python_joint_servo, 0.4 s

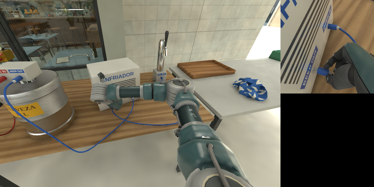R joints 83 54 -88 97 -131 94 -11, 617 -314 62, 62 6 -78, -30 -90 -30, 0, tips 2 42 122, 15 64 127, 7 44 71, -10 41 63, -21 40 57. Torso joints 585. Base. Head -44 36. Camera 109 -64 523, 59 -56 -58, -70 -72 0
arm.servo_j([1.440, 0.940, -1.540, 1.701, -2.278, 1.638, -0.196])
arm.gripper.move(0.000)
arm.move_thumb(0.002, 0.042, 0.122)
arm.move_index(0.015, 0.064, 0.127)
arm.move_middle(0.007, 0.044, 0.071)
arm.move_ring(-0.010, 0.041, 0.063)
arm.move_little(-0.021, 0.040, 0.057)
torso.move(0.585)
base.move(0.000, 0.000, 0.000)
head.move(-0.770, 0.623)

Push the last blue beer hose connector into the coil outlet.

arm.servo_j([1.424, 0.927, -1.545, 1.668, -2.298, 1.599, -0.197])
arm.move_thumb(0.015, 0.049, 0.121)
arm.move_index(0.017, 0.050, 0.123)
arm.move_middle(0.006, 0.044, 0.071)
arm.move_ring(-0.010, 0.041, 0.064)
base.move(0.000, 0.000, 0.001)
